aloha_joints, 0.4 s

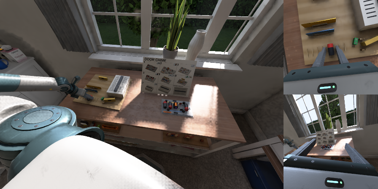R joints -36 25 76 131 -50 77 -26, 279 -444 315, 77 63 -7, 57 -73 -38, 128. L joints 63 108 -103 116 -119 33 41, 330 668 30, 36 11 -93, 28 -96 0, 42. Torso joints 690. Base. Head 30 50. Camera 118 39 651, 56 32 -76, 49 -87 0
[1.104, 1.885, -1.805, 2.024, -2.080, 0.576, 0.715, 0.33, -0.622, 0.433, 1.332, 2.288, -0.872, 1.343, -0.449, 1.00, 0.690, 0.000, 0.000, 0.000, 0.516, 0.865]

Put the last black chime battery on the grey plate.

[1.103, 1.884, -1.805, 2.022, -2.079, 0.574, 0.714, 0.00, -0.622, 0.433, 1.332, 2.288, -0.872, 1.343, -0.449, 1.00, 0.690, 0.000, 0.000, 0.000, 0.514, 0.865]
